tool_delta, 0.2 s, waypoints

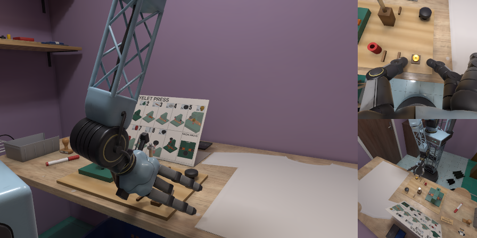R -70 338 617, 29 72 64, 91 0 -41, 47, tips 0 -36 175, 30 124 157, 0 34 178, -30 124 157. Base. Camera 405, 0 21 98, 100 0 0

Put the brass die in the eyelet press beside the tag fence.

R499499508500500500495t500504500i500500500m500496500r500500500 B500500500
